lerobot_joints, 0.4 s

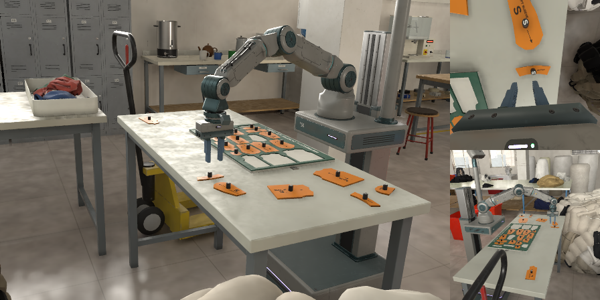R joints -11 62 15 57 -15 64 -67, 703 207 881, -1 -1 -100, 100 3 -1, 32. Torso joints 536. Base. Camera 1276 1430 1329, -43 -85 -30, -90 44 4
{"j1.pos": -11.3, "j2.pos": 62.1, "j3.pos": 14.7, "j4.pos": 56.6, "j5.pos": -14.7, "j6.pos": 63.7, "j7.pos": -66.6, "grip.pos": 29, "t1.pos": 536.2, "forward.pos": 0.0, "left.pos": 0.0, "turn_left.pos": 0.0}

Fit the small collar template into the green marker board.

{"j1.pos": -13.9, "j2.pos": 68.8, "j3.pos": 14.4, "j4.pos": 44.6, "j5.pos": -14.9, "j6.pos": 68.2, "j7.pos": -66.3, "grip.pos": 29, "t1.pos": 536.2, "forward.pos": 0.0, "left.pos": 0.0, "turn_left.pos": 0.0}
